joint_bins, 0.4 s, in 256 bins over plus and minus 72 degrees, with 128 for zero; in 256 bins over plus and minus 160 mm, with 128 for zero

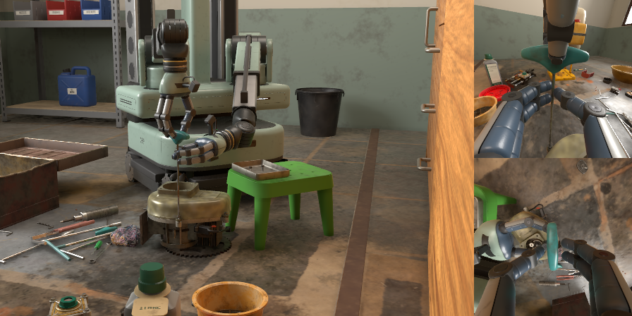R joints 18 96 197 0 -96 51, 633 -360 345, 0 0 -100, 35 -94 0, 26, tips 0 -22 145, 12 21 147, -12 21 147. L joints -31 69 200 106 -41 -25, 631 -353 277, 34 -93 -11, -94 -34 0, 1, tips 0 9 145, 12 -9 147, -12 -9 146. Torso joints 18. Camera 1989 -900 585, -87 45 -21, 46 89 0

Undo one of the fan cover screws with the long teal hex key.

128 128 128 128 128 128 38 128 132 128 128 124 128 128 123 128 128 128 128 128 128 128 0 128 130 129 128 127 129 128 127 128 128
